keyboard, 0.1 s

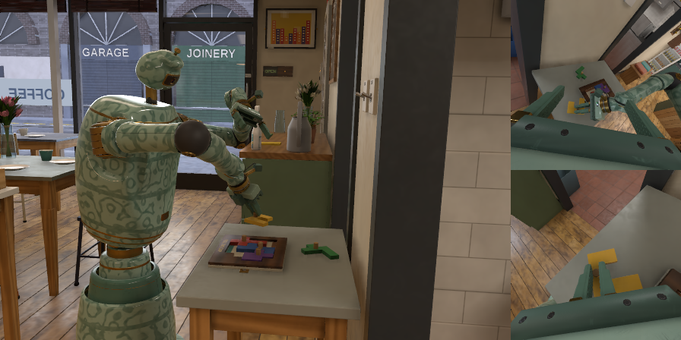R 9 396 1532, 41 79 46, 74 0 -67, 12. L 3 129 1626, 37 50 -79, -75 -34 -57, 110. Base. Camera 466, 0 16 99, 100 -2 0

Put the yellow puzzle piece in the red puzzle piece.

R> d2 r2 s5 e4 x12
